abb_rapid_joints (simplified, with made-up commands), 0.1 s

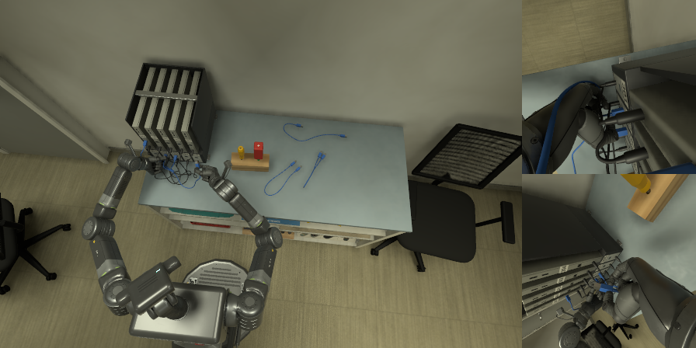R joints 62 11 -38 99 46 -73 141, 593 78 205, 26 96 -7, 54 -20 -81, 1, tips 16 35 106, 19 56 108, 6 45 63, -10 43 56, -22 42 51. L joints 72 42 -50 70 75 -79 134, 670 273 62, 48 -74 -48, 10 -49 86, 11, tips 17 -28 106, 19 -65 107, 6 -44 69, -10 -40 63, -22 -40 56. Torso joints 195. Base. Camera 154 -247 1354, 35 3 -93, 10 -100 1
T_ROB_R: MoveAbsJ [62.1,11.0,-37.8,99.0,45.7,-73.5,140.6], v10, fine, tool0;
T_ROB_R: g_MoveTo 0.8;
T_ROB_R: Set_thumb [15.5,34.7,105.8];
T_ROB_R: Set_index [19.1,56.3,108.1];
T_ROB_R: Set_middle [6.0,44.7,63.0];
T_ROB_R: Set_ring [-10.3,43.0,55.8];
T_ROB_R: Set_little [-22.1,41.7,50.6];
T_ROB_L: MoveAbsJ [72.3,42.4,-50.4,70.0,74.7,-78.6,134.1], v10, fine, tool0;
T_ROB_L: g_MoveTo 11.4;
T_ROB_L: Set_thumb [16.8,-28.2,106.3];
T_ROB_L: Set_index [18.8,-65.2,107.4];
T_ROB_L: Set_middle [6.5,-44.2,69.4];
T_ROB_L: Set_ring [-9.7,-40.3,62.7];
T_ROB_L: Set_little [-21.6,-39.7,55.7];
Set_torso [194.9];
Set_base [0.0,0.0,0.0];

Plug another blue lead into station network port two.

T_ROB_R: MoveAbsJ [72.1,2.7,-32.5,81.5,53.7,-78.9,145.7], v800, fine, tool0;
T_ROB_R: g_MoveTo 0.0;
T_ROB_R: Set_thumb [16.5,41.2,102.8];
T_ROB_R: Set_index [20.1,47.8,103.1];
T_ROB_R: Set_middle [6.0,44.3,63.4];
T_ROB_R: Set_ring [-10.7,42.5,55.6];
T_ROB_R: Set_little [-21.6,41.4,50.9];
T_ROB_L: MoveAbsJ [72.3,42.4,-50.4,70.1,74.7,-78.8,134.1], v10, fine, tool0;
T_ROB_L: g_MoveTo 25.5;
T_ROB_L: Set_thumb [16.8,-18.5,106.8];
T_ROB_L: Set_index [15.2,-75.4,107.2];
T_ROB_L: Set_middle [6.5,-44.2,73.3];
T_ROB_L: Set_ring [-9.7,-40.3,64.6];
T_ROB_L: Set_little [-21.3,-39.7,57.2];
Set_base [0.2,0.1,0.0];
